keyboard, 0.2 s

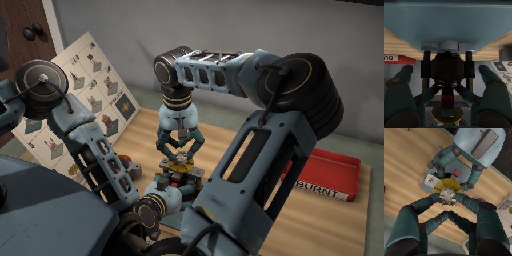R -37 591 638, 0 100 0, -99 0 -15, 22, tips 19 -19 129, 19 19 130, -19 5 126, -19 -5 126. L -40 680 608, 35 44 82, -92 1 39, 112, tips 19 64 132, 19 -71 129, -19 -18 132, -19 16 131. Base. Camera 780, -1 64 77, 100 1 0

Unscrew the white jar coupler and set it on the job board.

R> a7 r1 s4 q25 x15
